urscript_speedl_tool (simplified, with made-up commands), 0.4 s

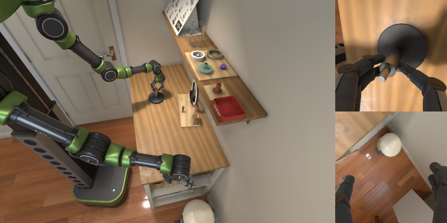R 64 883 275, 29 95 -5, 89 -29 -35, 126, tips 0 -75 146, 12 74 147, -12 74 147. L -84 989 1065, -28 96 -7, 93 29 23, 21, tips 0 21 146, 12 -19 147, -12 -17 147. Base. Camera 1917, 1 77 64, 100 -1 0

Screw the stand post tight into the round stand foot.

right: speedl(in_tool([0.000, 0.000, 0.000, 0.00, 0.00, 0.00]), a=5)
right: rq_move(0)
right: set_thumb([0.000, 0.000, 0.000])
right: set_index([0.000, 0.000, 0.000])
right: set_middle([0.000, 0.000, 0.000])
left: speedl(in_tool([-0.004, -0.001, 0.002, -0.01, 0.60, 1.93]), a=5)
left: rq_move(246)
left: set_thumb([0.000, -0.023, -0.010])
left: set_index([0.000, 0.018, -0.006])
left: set_middle([0.000, 0.015, -0.005])
set_base([0.000, 0.000, 0.000])
